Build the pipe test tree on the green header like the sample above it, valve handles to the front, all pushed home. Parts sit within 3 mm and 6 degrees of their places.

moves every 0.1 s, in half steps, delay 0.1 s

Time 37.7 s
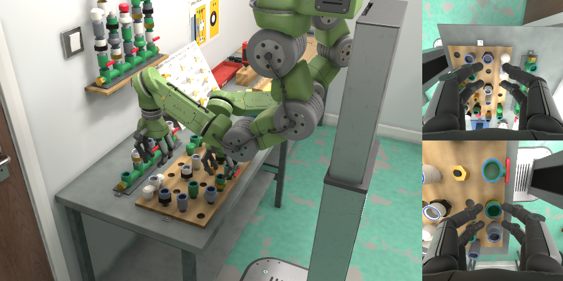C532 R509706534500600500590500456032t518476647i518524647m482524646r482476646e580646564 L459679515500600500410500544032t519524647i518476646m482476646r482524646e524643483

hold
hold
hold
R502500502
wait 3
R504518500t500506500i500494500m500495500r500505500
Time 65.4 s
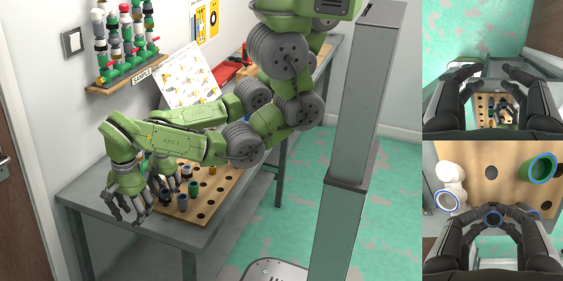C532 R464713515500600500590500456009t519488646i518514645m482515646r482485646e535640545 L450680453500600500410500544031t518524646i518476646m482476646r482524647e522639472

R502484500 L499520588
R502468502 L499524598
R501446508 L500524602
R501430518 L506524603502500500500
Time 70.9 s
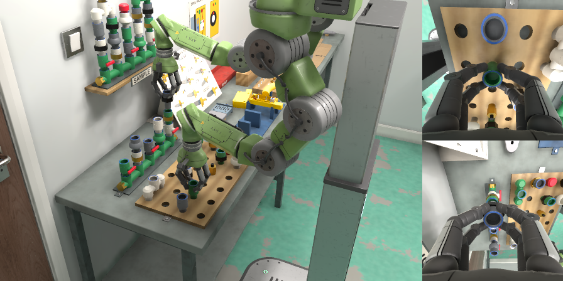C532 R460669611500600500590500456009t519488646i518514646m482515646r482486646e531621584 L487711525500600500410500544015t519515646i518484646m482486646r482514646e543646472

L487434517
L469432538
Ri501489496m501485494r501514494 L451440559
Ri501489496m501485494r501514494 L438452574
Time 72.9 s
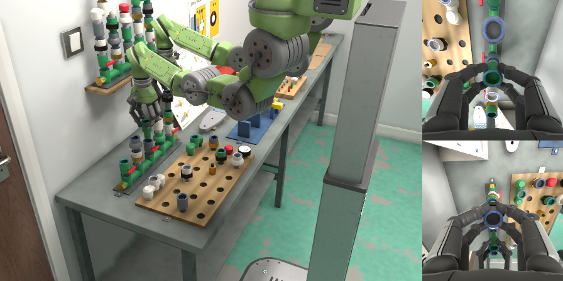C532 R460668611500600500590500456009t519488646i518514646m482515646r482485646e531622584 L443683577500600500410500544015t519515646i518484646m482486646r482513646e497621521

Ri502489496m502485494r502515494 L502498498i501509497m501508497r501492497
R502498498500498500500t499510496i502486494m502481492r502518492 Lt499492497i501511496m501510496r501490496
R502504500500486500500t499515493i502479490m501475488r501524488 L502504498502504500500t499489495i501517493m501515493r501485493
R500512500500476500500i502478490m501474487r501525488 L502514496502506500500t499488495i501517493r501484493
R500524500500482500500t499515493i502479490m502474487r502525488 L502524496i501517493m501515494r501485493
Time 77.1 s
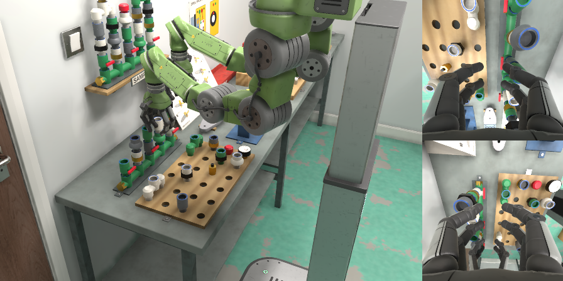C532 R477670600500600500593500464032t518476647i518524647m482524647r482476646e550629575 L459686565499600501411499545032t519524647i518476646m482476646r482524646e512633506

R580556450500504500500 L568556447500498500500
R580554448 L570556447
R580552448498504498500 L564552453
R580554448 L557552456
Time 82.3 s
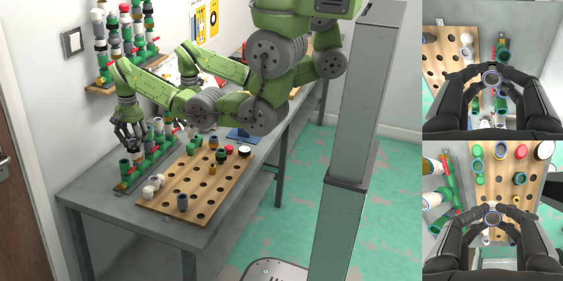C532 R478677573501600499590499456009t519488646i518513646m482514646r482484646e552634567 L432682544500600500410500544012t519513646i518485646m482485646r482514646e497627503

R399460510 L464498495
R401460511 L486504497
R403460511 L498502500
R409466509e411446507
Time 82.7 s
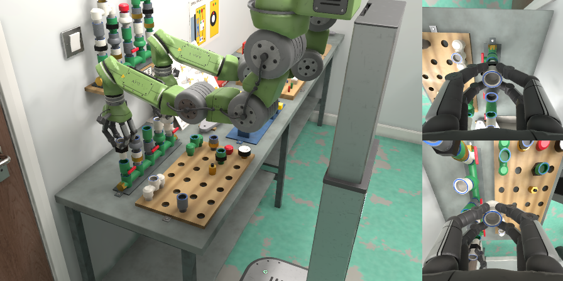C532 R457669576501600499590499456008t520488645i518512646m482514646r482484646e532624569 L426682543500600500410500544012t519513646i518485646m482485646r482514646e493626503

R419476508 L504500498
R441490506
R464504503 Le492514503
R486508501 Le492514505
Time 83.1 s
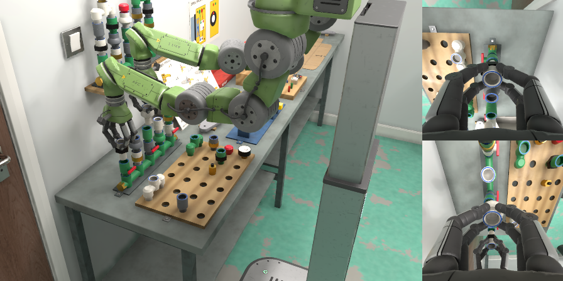C532 R444667577501600500590499456007t520489645i518512646m482514646r482484646e519616570 L426683543500600500410500544012t519513646i518485646m482485646r482514646e493626503

R498506502
hold
hold
L502498500
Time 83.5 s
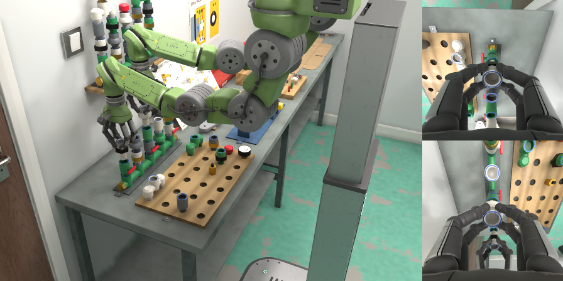C532 R443668577500600500590500456007t520489645i518512646m482514646r482484646e519617570 L427682543500600500410500544012t519513646i518485646m482485646r482514646e493627503

hold
hold
hold
hold
R506498500
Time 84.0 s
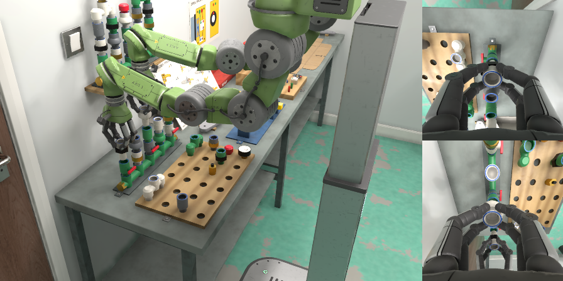C532 R443668577500600500590500456007t520489645i518512646m482514646r482484646e519617570 L426683543500600500410500544012t519513646i518485646m482485646r482514646e493627503

hold
hold
hold
R504506500500498500500t499512494i500480490m500479490r500521491 L502506500500506500500t500486493i500520491m500520491r500480491
R504514500498494500500t499515493i500477488m500475488r500524489 L502514500500510500500t500483492i500524489m500523489r500477489
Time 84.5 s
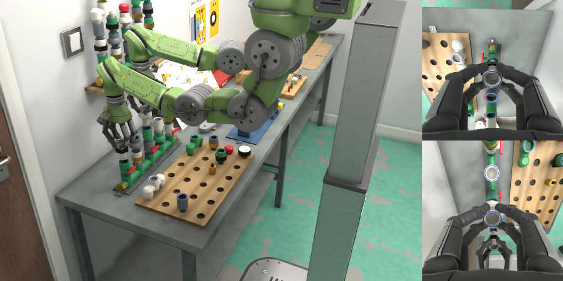C532 R443668577500600500590500456007t520489645i518512646m482514646r482484646e520617570 L426683543500600500410500544012t519513646i518485646m482485646r482514646e493627503

R504524500i500477488m500475487 L502524500500508500500m500524489r500476489
R504526500r500525488 L502530500
R504520500 L502532498
R502508500500500502500 L502534498
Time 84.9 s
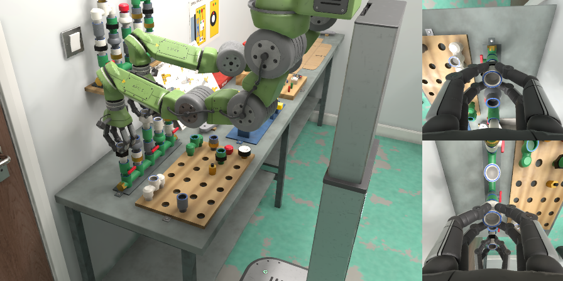C532 R443673577500600499591499458004t520491645i518511645m482513646r482484646e520620571 L426688543500600500412500548009t520511645i518486645m482487645r482513645e493630503

L502534498
L502544498
R498502502 L502546498
R496506504 L502542496
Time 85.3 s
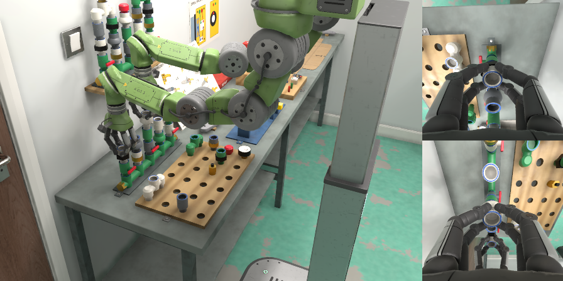C532 R444673577499600499591500459003t520491645i518510645m482513646r482484646e520620571 L426690543499600501413499548009t520511645i518486645m482486645r482513645e492630504

R494516504 L502524496
R496530502 L502506496
R498538500 L502500498
R502548500 L502500498
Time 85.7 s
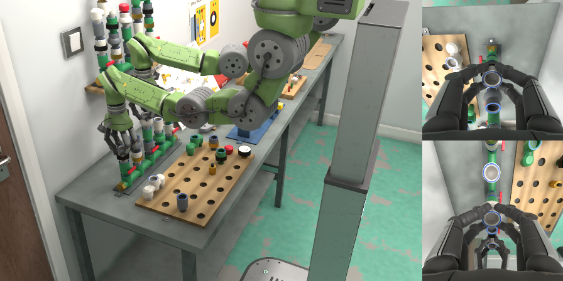C532 R443675577499600498591500458003t520492644i518511644m482513645r482484646e520621571 L427690543500600500412500548009t520510645i518486645m482486645r482512645e493630504

R504550500 L500500498
R504544502t498507497i500483494m500481493r500519493 L498500500
R504526502t498503499i500489498m500487497r500513496
R504506502t498499500i500495500m500493499r500507498
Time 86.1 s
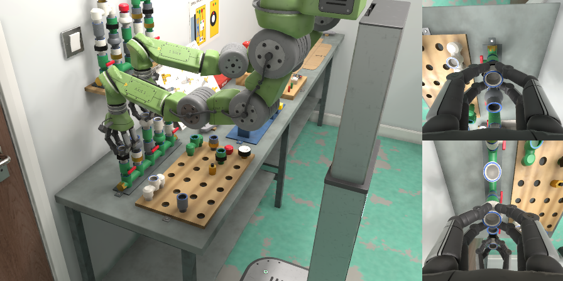C532 R443675577499600498591501458003t520492644i518511644m482514645r482484645e519621571 L427690543499600501412499548007t520511645i518487645m482488645r482514646e493630504

R502496500t498500500i500494499m500492498r500508498 L498498500
R502492500t499502499i500493498m500490497r500510497 L500494498
Rt499503499i500491497m500488496r500512496 L500494498
R502492500t499504498i500490496m500487495r500513495
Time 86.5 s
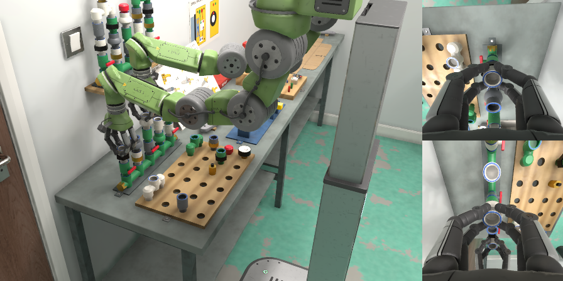C532 R443675577500600498591499458005t520490645i518511645m482514646r482483646e520621571 L427690543500600500412500548006t521509645i518487645m482487646r482513646e493630503

Rt499505498i500489495m500486494r500514495
Rt499506497i500488494m500485493r500516494
Ri500487494m500484493 Lt498488494i500522489m500522489
R502496500t499501499i500493497m500490496r500511496 L500496498t499494497i500515493m500515493r500484493
R502498500t499492501i500505500m500501499r500501499 L500498498t499506500i500501498m500501498r500499498
Rt499486501i500512501m500509500r500494500 Lt499514502i500491501m500490501r500510501
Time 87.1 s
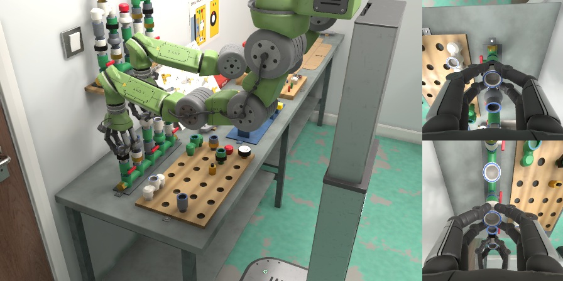C532 R443675577500600498591500458005t520490645i518511645m482514646r482483646e520621571 L427690543500600500412500548007t521510645i518487645m482487646r482513646e493630503

Rt499486502i500513502m500510501r500493501 Lt498514502i500489501m500489501r500511501
R502498500t499490502i500512502m500510501r500493501 L500496498t498511501i500489501m500488501r500511501
R504496500t500497501i500505501m500505501 L502494500t499504500i500494501m500494501r500506501
R504484500i500501500m500501500r500499500 L502482500t499500500i500499500m500499500r500501500e496498504
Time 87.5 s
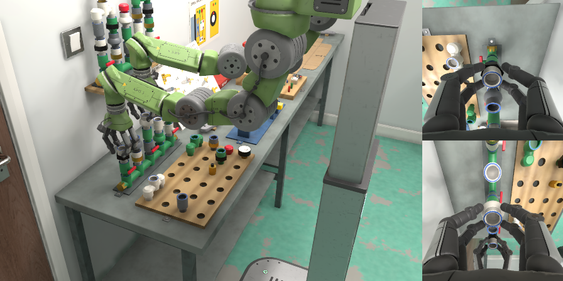C532 R443674577500600498591500458033t519475647i518524647m482524647r482476647e520621571 L426689543500600500412500548033t519525647i518476646m482475646r482524646e493630503

R506470500 L504468500t500499500e496494504
R512450503e494486502 L508446503i500501500e498486504
R523436512 L520436505
R552452532 L551452518
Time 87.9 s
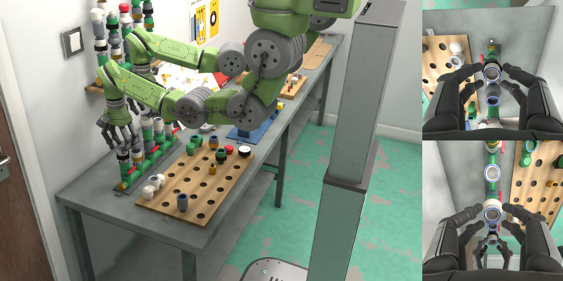C532 R444667578499600499591500459033t519475647i518525647m482525647r482476647e521619571 L427682543499600500412499548033t519524646i518476646m482475646r482525647e494628503

R578476552500502498500 L584480530500498500500
R595502563 L603508538
R597516566 L607526540
R595524565 L605538540498498498500
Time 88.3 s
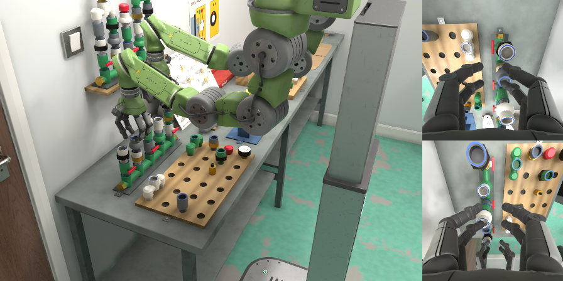C532 R459663588499600499591500458033t519476647i518524647m482524647r482476647e535623575 L443679549499600501412499547032t519524646i518476646m482476646r482524647e506631502

R594526563 L601540538
R594526563502502498500 L601538538
R595526563 L602538536
R595524563 L604536536502498498500
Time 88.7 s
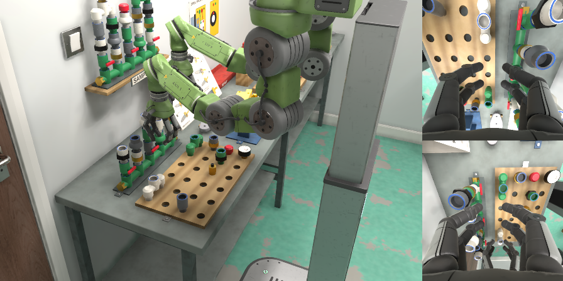C532 R478668601499600499590500457033t519476647i518524647m482524647r482476647e551628577 L464687557499600500412499547032t519524646i518476646m482476646r482524647e518636501

R595524563 L604538536
R595524563 L603538538
R594524563 L601538538500498500500
R584524556 L601536538
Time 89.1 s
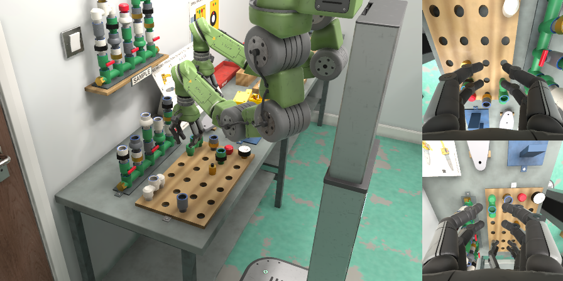C532 R498673615499600499590500457033t519476647i518524647m482524647r482476647e563631577 L486695565499600500411499546032t519524646i518476646m482476646r482524647e526639499

R573524548502502498500 L600536536
R554520532e527494494 L590534533e514508503
R533516519e516490495 L578532526500498498500e517514507
R516510507 L557526518e512510507
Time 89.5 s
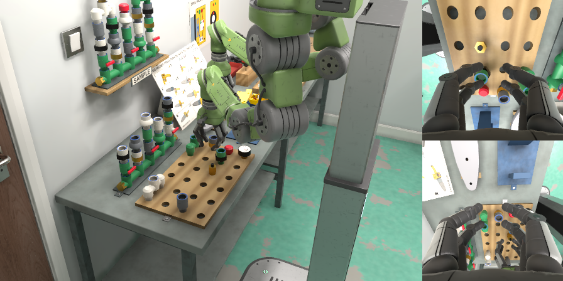C532 R511677624500600499590500456033t519476647i518524647m482524647r482476647e569631576 L505702573499600499411499545032t519524646i518476646m482476646r482524647e531641500

R506508500 L535522511
R500500498 L516512505
R500500498 L506506500
hold
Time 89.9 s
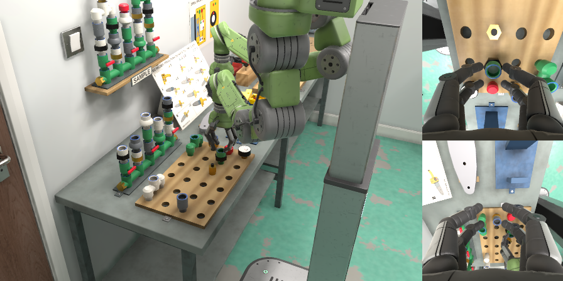C532 R512679625500600500590500456033t519476647i518524647m482524647r482476647e570632576 L512706575500600499410500544032t519524646i518476646m482476646r482524647e532642501

hold
hold
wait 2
R498498496 L500500496
hold
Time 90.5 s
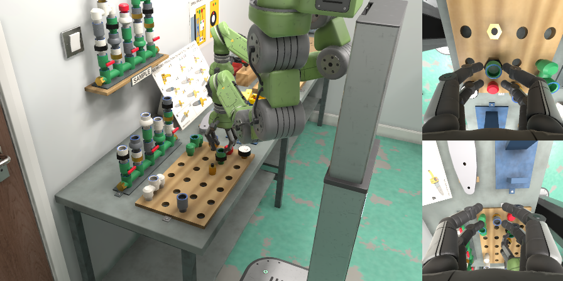C532 R512679624500600500590500456033t519476647i518524647m482524647r482476647e570632576 L512706575500600500410500544032t519524646i518476646m482476646r482524647e532642501

hold
L500498498
hold
L500502498t500498500i500502500m500502500r500497500
L500516498t500495500i500505500m500505500r500495500
L498532500
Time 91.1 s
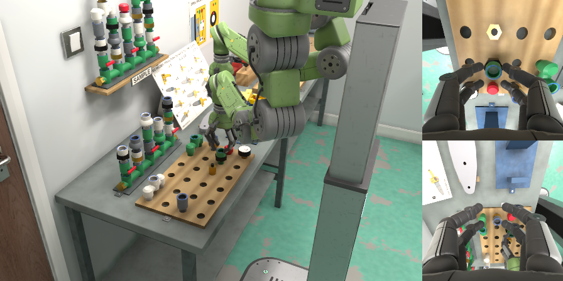C532 R512679624500600500590500456033t519476647i518524647m482524647r482476647e570632576 L511708575500600500410500544029t519522646i518477646m482477646r482522647e532643501

L498534500t500495500i500505500m500505500r500495500
L500524498502500500500t500495500i500505500m500505500r500495500
Lt500495500i500505500m500505500r500495500
Lt500495500i500505500m500505500r500495500
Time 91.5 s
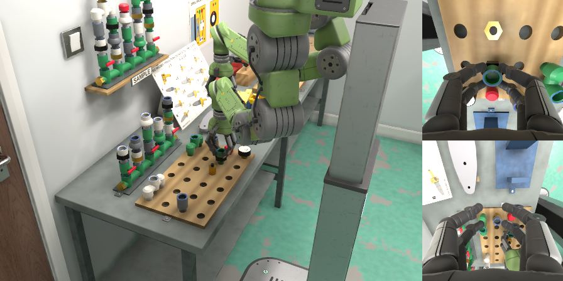C532 R512679624500600500590500456033t519476647i518524647m482524647r482476647e570632576 L511713575500600500410500544017t519516647i518483647m482483647r482517647e532644501

R502498496 Lt500499500i500501500m500501500r500499500
L500500498t500497499i500506498m500506498r500494498
Lt500493497i500512495m500512495r500488495
Lt500490496i500515494m500515494r500485494
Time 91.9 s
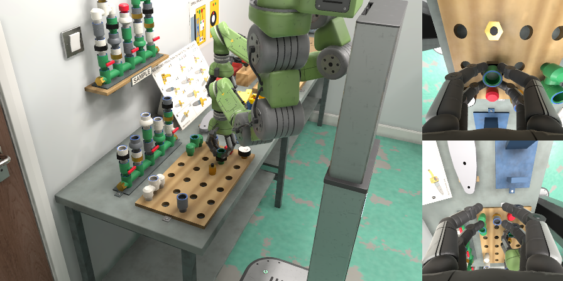C532 R512679624500600500590500456033t519476647i518524647m482524647r482476647e570632576 L511713575500600500410500544014t519515647i518485646m482484646r482516647e532644501

Lt500490496
Li500513495
Lr500486494
R500500496 L502496498
R497508488 L500484498t499492496
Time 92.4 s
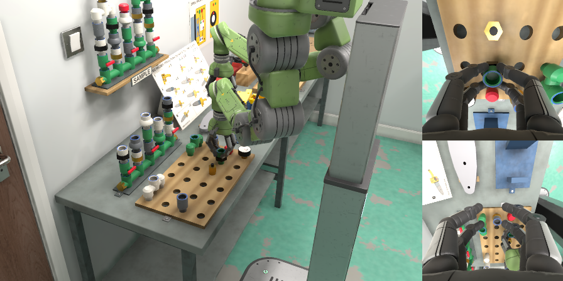C532 R512679624500600500590500456033t519476647i518524647m482524647r482476647e570632576 L511713575500600500410500544012t519514646i518486646m482485646r482515646e532644501

R492518479 L498470498
R487532465 L492448497
R480542452 L480430495
R478550446 L453424488
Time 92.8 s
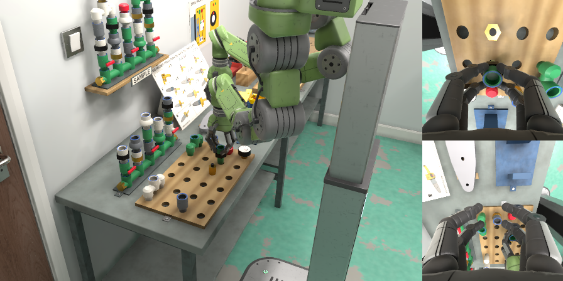C532 R510684619500600500590500456033t519476647i518524647m482524647r482476647e570635573 L510705575500600500410500544012t519514646i518486646m482485646r482515646e532642501

R478550446 L425430482
R480550446 L407438479
R482550446 L399448476
R488550447 L397452478
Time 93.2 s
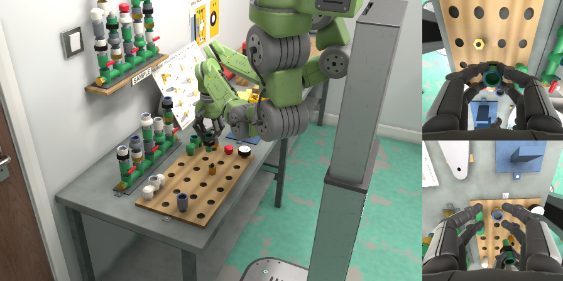C532 R505695609501600500590499456033t519476647i518524647m482524647r482476647e572641571 L494692572500600501410500544012t519514646i518486646m482485646r482515646e526637502

R492548449 L397452478
R501540462 L399450478
R508530477 L399452476
R509518489 L399452476
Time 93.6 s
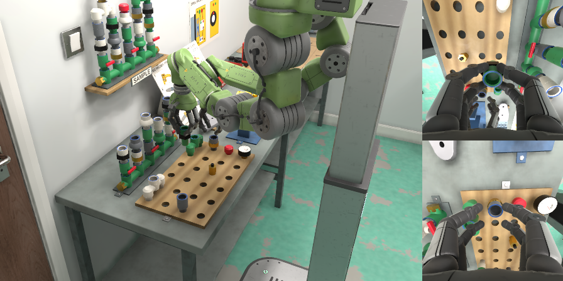C532 R504704600500600500590500456033t519476647i518524647m482524647r482476647e574644568 L473682568501600500410500544012t519514646i518486646m482485646r482515646e516632506

R506508496 L398452476
L397450478
L399452478
L409458479
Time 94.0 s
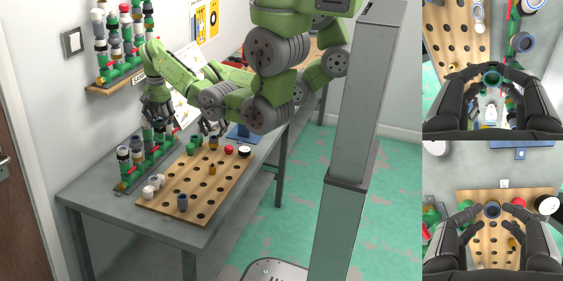C532 R504706599500600500590500456033t519476647i518524647m482524647r482476647e575645568 L451673563501600500410501544012t519514646i518486646m482485646r482515646e503624510

L421468480
R502500498 L443482486
L465496491
L486504495
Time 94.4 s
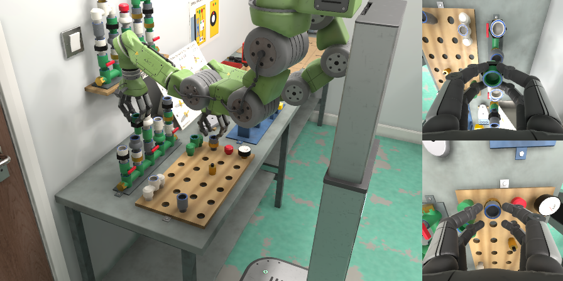C532 R504706599500600500590500456033t519476647i518524647m482524647r482476647e575645568 L436668560501600500410501544012t519514646i518486646m482485646r482515646e495619512

L496504496
R502498498
hold
hold
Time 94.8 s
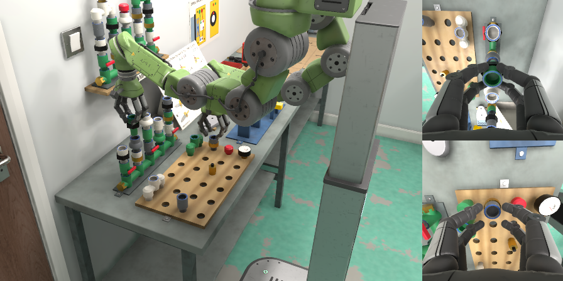C532 R504706599500600500590500456033t519476647i518524647m482524647r482476647e575645568 L435668560500600500410500544012t519514646i518486646m482485646r482515646e494620512

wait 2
R502518500t500506500i500494500m500495500r500506500
R502536500
R502536498t500506500i500494500m500495500r500506500
R502522498t500506500i500494500m500495500r500506500
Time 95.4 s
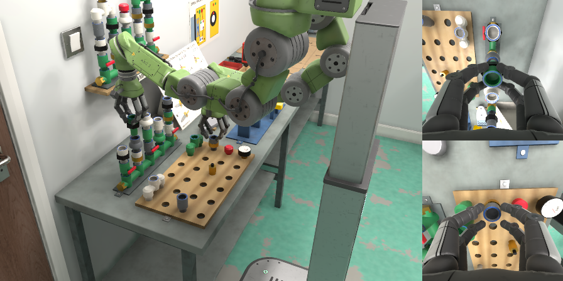C532 R504711599500600500590500456023t519481647i518520647m482521647r482480647e575646568 L435668560500600500410500544012t519514646i518486646m482485646r482515646e494620512

R502510498t500506500i500494500m500495500r500506500
Rt500506500i500494500m500495500r500506500
Rt500501499i500498499m500499499r500502499
Rt500505498i500492497m500493498r500507497
